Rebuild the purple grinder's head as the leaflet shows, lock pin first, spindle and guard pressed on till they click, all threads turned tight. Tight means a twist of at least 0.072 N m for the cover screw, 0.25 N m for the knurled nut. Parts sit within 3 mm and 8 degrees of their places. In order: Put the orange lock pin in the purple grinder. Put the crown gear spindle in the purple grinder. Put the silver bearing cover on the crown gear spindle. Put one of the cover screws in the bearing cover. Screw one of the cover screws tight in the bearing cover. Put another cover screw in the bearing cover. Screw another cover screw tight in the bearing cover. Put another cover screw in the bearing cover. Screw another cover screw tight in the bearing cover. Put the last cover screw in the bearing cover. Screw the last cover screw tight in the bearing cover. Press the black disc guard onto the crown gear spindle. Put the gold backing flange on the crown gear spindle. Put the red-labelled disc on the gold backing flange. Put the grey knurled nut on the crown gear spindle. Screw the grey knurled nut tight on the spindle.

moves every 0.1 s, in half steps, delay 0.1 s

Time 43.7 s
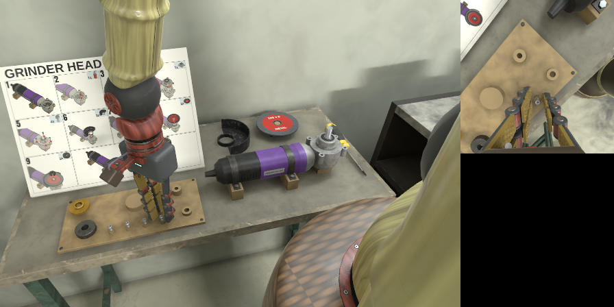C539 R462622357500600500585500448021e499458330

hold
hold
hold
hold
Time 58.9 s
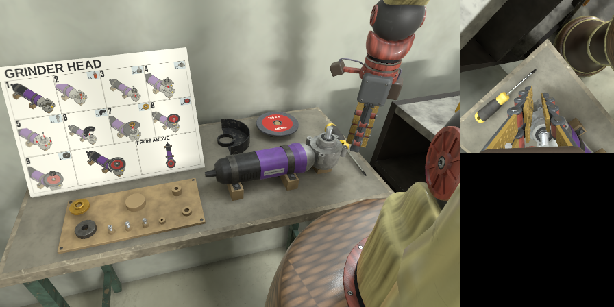C539 R571607394500600500457500410016e563447342

R471500467
R491498463
R516498467
R532498485
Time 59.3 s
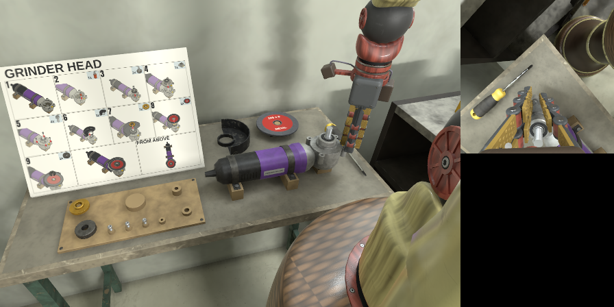C539 R568608392501600502457502410017e560446341

R529496506
R499494523
R469496525
R458500495
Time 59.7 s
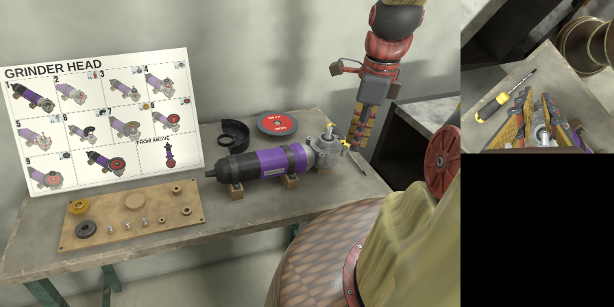C539 R571607394500600500457500410016e562447342

R469500469
R493500466
R516498467
R531496483
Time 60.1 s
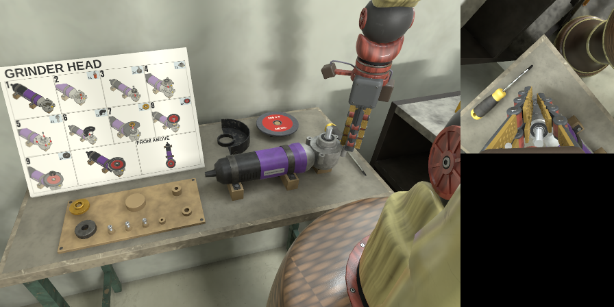C539 R569608393501600502457502410016e560447341

R530496503497496503500
R509496513497484503500
R488496516499470501500
R474498507499462499500
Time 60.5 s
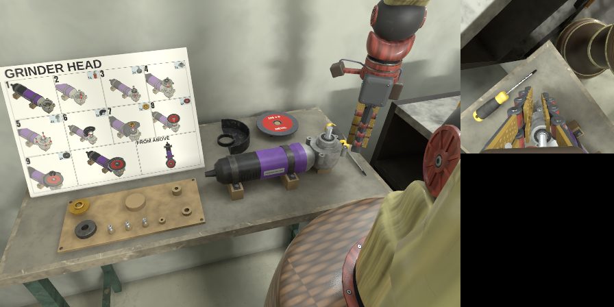C539 R572607393499600500463500407016e563447341

R476496503500462497500
R484498501500474500500
R494500497
hold
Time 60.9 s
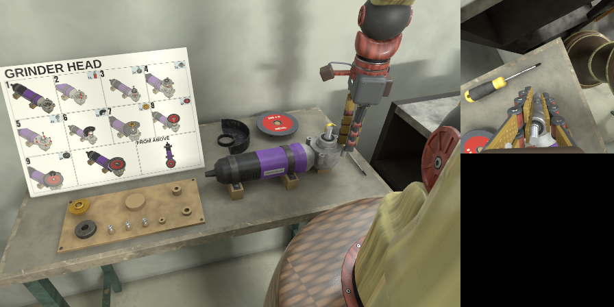C539 R568608394500600500484500401016e560447343

hold
hold
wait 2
R499498499501500499484
hold
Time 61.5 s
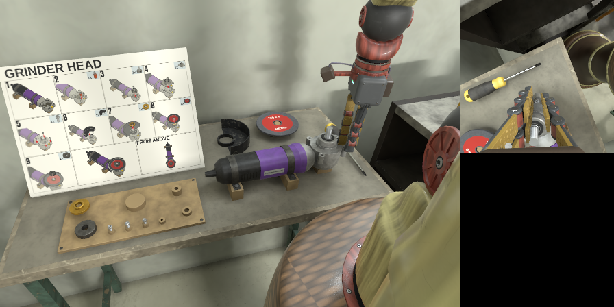C539 R568608394500600500484500401016e561448343

hold
R500500497
hold
hold
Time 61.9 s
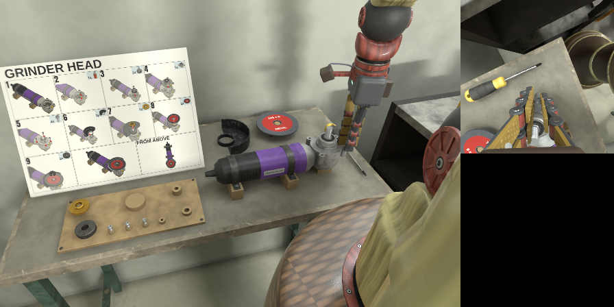C539 R568608394500600500484500401009e560448343

hold
hold
hold
hold
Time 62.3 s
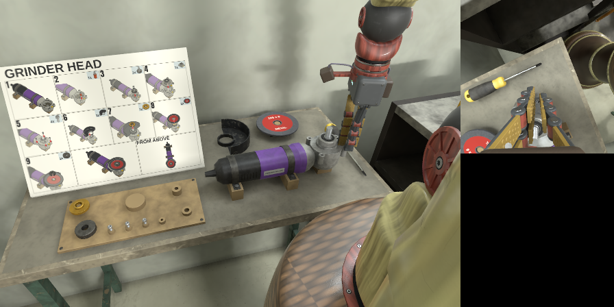C539 R568608394500600500484500401008e560448343

hold
hold
R500498497500514500500
R500498497500526500500
